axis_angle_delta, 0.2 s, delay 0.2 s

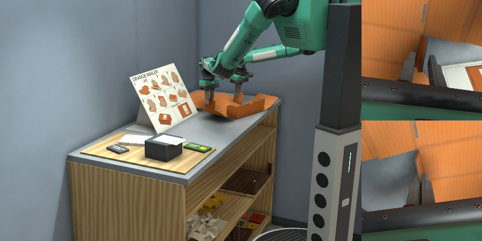R 694 -142 65, 12 1 -99, -14 99 0, 2. L 658 89 65, -6 -1 -100, -14 99 0, 23. Base. Camera -1298 1627 730, 79 -54 -30, -57 -82 0

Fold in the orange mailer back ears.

right position: -2.9 -0.5 0.9; rotation: 0.15 -0.99 0.01 23.9; gripper: 0.0
left position: -2.8 -0.4 0.9; rotation: 0.70 -0.69 -0.18 0.1; gripper: 1.6
base: 0.0 0.0 0.0
